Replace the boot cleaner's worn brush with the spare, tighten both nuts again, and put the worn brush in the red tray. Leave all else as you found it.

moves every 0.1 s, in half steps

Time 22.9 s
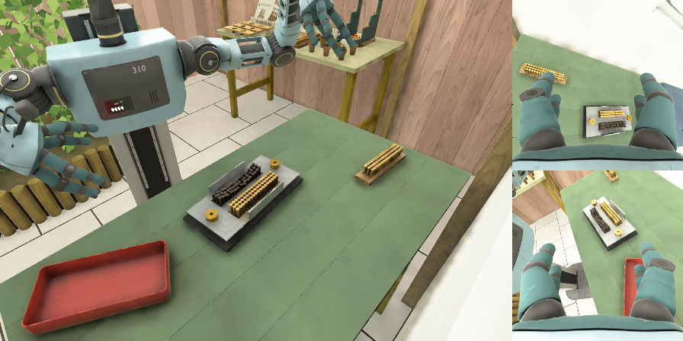C540 R423578353566560545538525411112t519434631i519566631m481566631r481434631e331590355 L546550423536560428438457434112t519566631i519434631m481434631r481566631e520580506

R498500501 L498498501
B502497494
B508491479
B514483463
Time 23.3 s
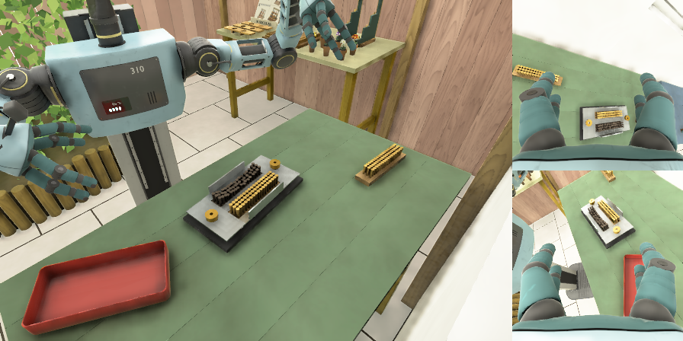C540 R418578350568560542534525409112t519434631i519566631m481566631r481434631e327590355 L544550415532559426436457437112t519566631i519434631m481434631r481566631e521580500

B517479454
L491498492 B516480457
B511487470
hold
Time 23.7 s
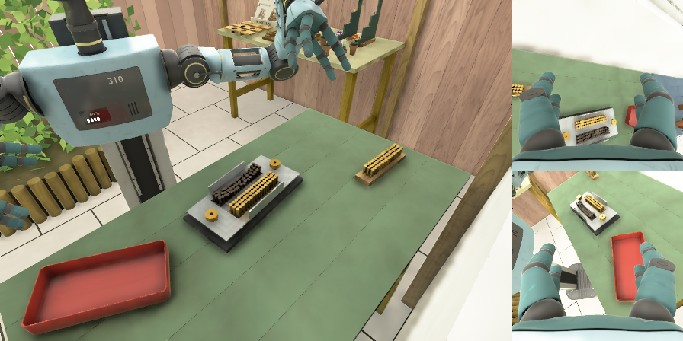C540 R400579337573559535524526406112t519434631i519566631m481566631r481434631e311590355 L532550387524560424429458444112t519566631i519434631m481434631r481566631e521580476

hold
hold
hold
hold
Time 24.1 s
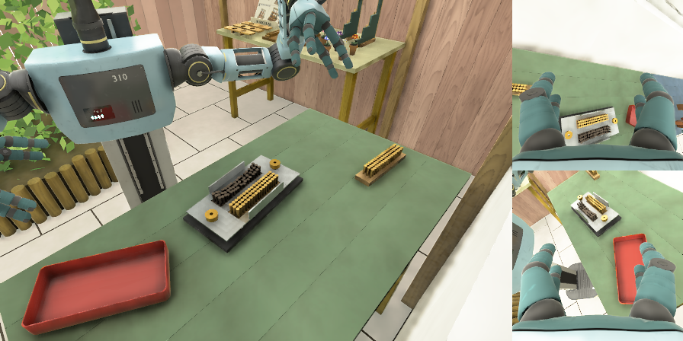C540 R403578340572560535524525406112t519434631i519566631m481566631r481434631e311590355 L534550391524560424429457444112t519566631i519434631m481434631r481566631e521580476

hold
hold
hold
hold
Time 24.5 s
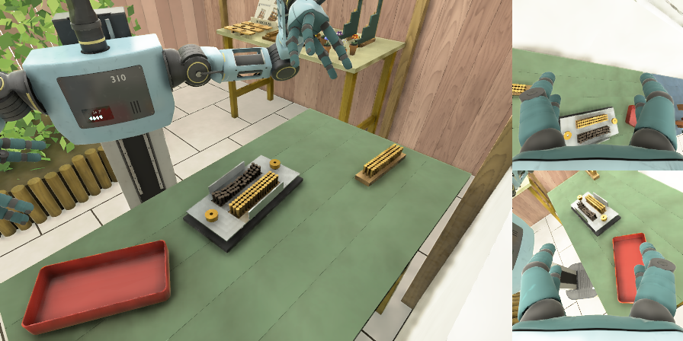C540 R402578340572560535524525406112t519434631i519566631m481566631r481434631e311590355 L534550390524560424429457444112t519566631i519434631m481434631r481566631e521580476

hold
hold
R503502503499500501500t500508500i500492500m500492500r500508500 L494504503505506493500t500492500i500508500m500508500r500491500
R512504508498500504500t500512500i500488500m500488500r500512500 L493512507511516482500t500488500i500512500m500512500r500488500
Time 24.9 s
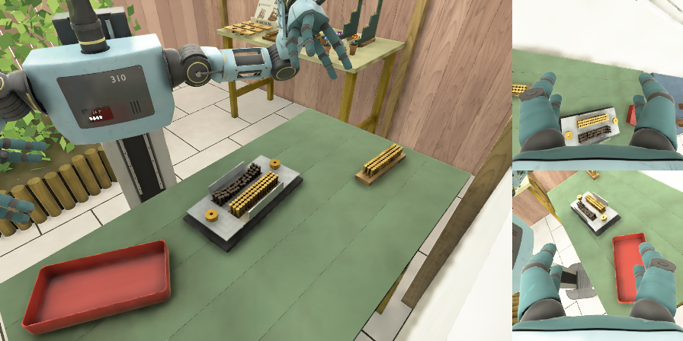C540 R403579340572560535524525406108t519438632i519562632m481562632r481438632e311590355 L534551390524560424427459445108t519562631i519438631m481438631r481562631e521580476

R525510512497502508500t500511500i500489500m500489500r500511500 L491522511523532466500t500488500i500512500m500512500r500488500
R535514514497502514500t500511499i500489499m500489499r500511499 L488532514533550448500t500489500i500511500m500511500r500489500
R547520519495504518500t500511500i500489500m500489500r500511500 L482542516544568432500t500489500i500511500m500511500r500489500
R557524521493504522500t500511500i500489500m500489500r500511500 L479552519550582424500t500489500i500511500m500511500r500489500
